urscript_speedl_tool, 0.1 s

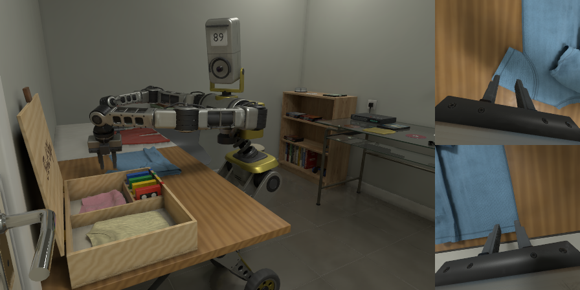R -485 374 1293, 12 97 -21, -86 0 -50, 29. L -412 366 1017, -8 96 28, 96 1 26, 33. Base. Camera 423, 0 27 96, 100 -1 0

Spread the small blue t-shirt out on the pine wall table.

speedl(in_tool([-0.005, 0.001, 0.026, 0.00, 0.00, 0.00]), a=5) # right
rq_move(187) # right
speedl(in_tool([-0.015, -0.015, 0.032, -0.12, -0.24, 0.32]), a=5) # left
rq_move(178) # left
set_base([0.000, 0.000, 0.00])
